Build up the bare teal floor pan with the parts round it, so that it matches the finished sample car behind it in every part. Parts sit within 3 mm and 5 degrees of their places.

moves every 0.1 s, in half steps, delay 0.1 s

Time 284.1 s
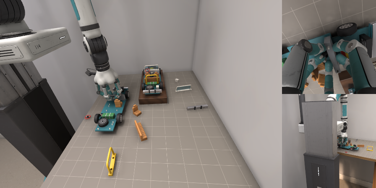C533 R453587382501600507597497522029t500478646i522494646m514519646r487518645l484495644e436424380

Rt500501499i497499499m498499499r502500500
Rt500499500i500500501m500499500r501500500
Ri501500500m500501500r500501500l499500500
Rt500499500m500501500r499501500
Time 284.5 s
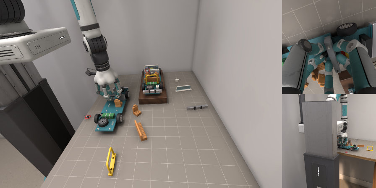C533 R453586382501600507597497522030t500478646i523494647m515519646r486518646l484495644e436424380

Rt500499500i501499499r499502500l498499500
Rt500498500m500502500r499502500l498499500
Rt500496500i503498500m501503500r498504500l497499500
Rt500496500i503498500m502504499l497499500
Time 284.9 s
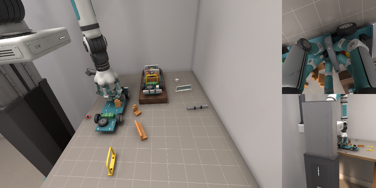C533 R453586382501600507597497522033t500476646i525494646m516520646r485520646l482494644e436424380

Rt500498500i502499500r499502500
Rt500499500i499500500m501501500l498499501
Rt500497500i502499500m502502500r498502500l494498501
R499496498m501502501r498502501l493498502
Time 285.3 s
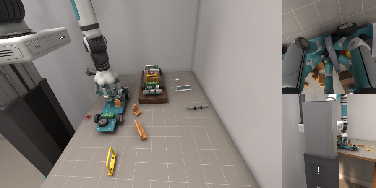C533 R453586382501600507597497522039t500473646i527492646m517523646r484522646l479493644e436424380

R499492498t500497500m502503501r499502501l493498502
R499488498i501499500m501502501
R499484498m500500501
R498480500m499499500
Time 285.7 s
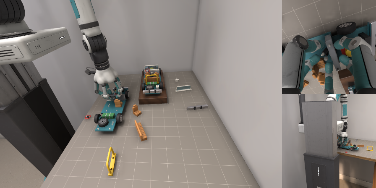C533 R453585382501600507597497522045t500470646i529491646m519525647r482524647l472491646e435422380

R498478500m499499500
R498478500
R498482500
R498490500
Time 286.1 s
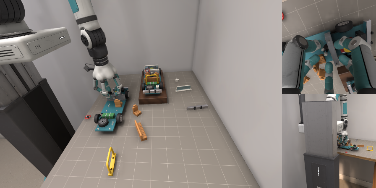C533 R453580382501600507597497522045t500470646i529491646m518525647r482524647l472491647e431419380

hold
hold
hold
Rt500497501i505498502m502502501r498503501l495498502
Rt500483505i517494505m510514504r490514504l481494504
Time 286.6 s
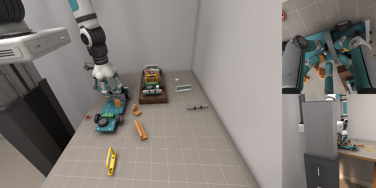C533 R453580382501600507597498522045t500470646i529491646m518525647r482524647l472491647e430418380

Rt500465506i556481500m522530505r480527505l443482499
Rt500450500i565479491m530541500r471540500l435479491
Rt500458496i559481482m523533497r476533497l441481483
Rt500475494i537488480m516522494r483524494l464488481
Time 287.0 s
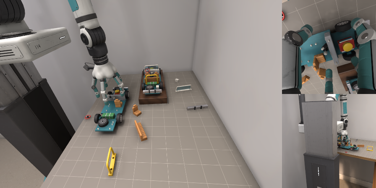C533 R453580382501600507597497522126t500427651i584473647m542557652r460556651l415473647e430418380

Rt500489496r491512496
Ri509497493l492497493
Ri505498496l493498493
Rt500500501
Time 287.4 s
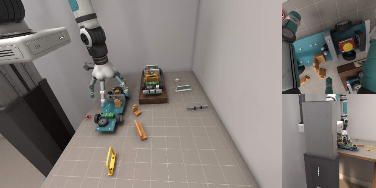C533 R453580382501600507597497522158t500410646i611464631m553572647r447573646l392465633e430418380

R500498498t500501500i501500499l496499496
R505496497l498499498
R509494496t500504500m498497500r502497500l497499497
R512492495502502499500t500507500m496494500r504494500
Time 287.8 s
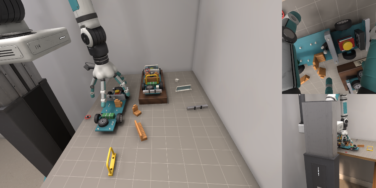C533 R454579382501600507597497522158t500411646i612464629m553572647r447573646l390464632e430418380

R513490491502504499500t500510500m494492500r506492500
R512488484500508498500t500511500m494492500r506491500
R507488481500510500500t500509500m494492500r506491500
R497490479500512500500t500507500m494491500r506491500
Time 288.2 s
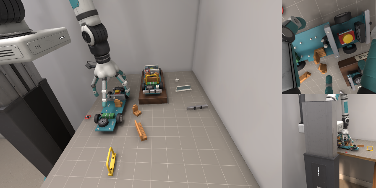C533 R457577380502600508598496518139t500423647i613464629m546563647r454563647l390464632e429417379

R489494477498514501500t500505500m493491500r507491500
R483496477496512501500t500505500m493491500r507491500
R480498481498512501500t500506500m493491500r507491500
R479498483498512501500t500507500m493491500r507491500
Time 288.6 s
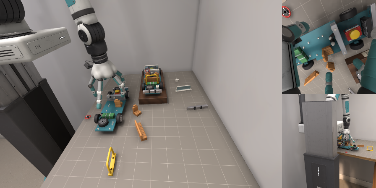C533 R454576375502600506600498509117t500430647i613464629m538552647r462552647l390464632e427416377

R479500483498512501500t500508500m493491500r507491500
R477502482498510501500t500508500m493491500r507490500
R477504484496510501500t500508500m493490500r507490500
R477504486496510501500t500508500m493490496r507490496
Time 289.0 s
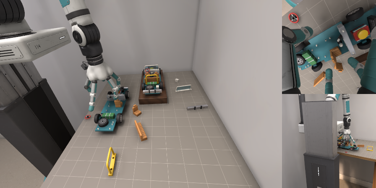C533 R450576371501600504600499500093t500440647i613464629m530542647r470541647l390464632e426415375

R477506486498510501500t500509500m493490492r507490492
R477506486498510501500t500510500m494491489r507491489
R477506486498510501500t500511499m494492489r506492489
R477508486498510501500t500511495m494492493r506492493
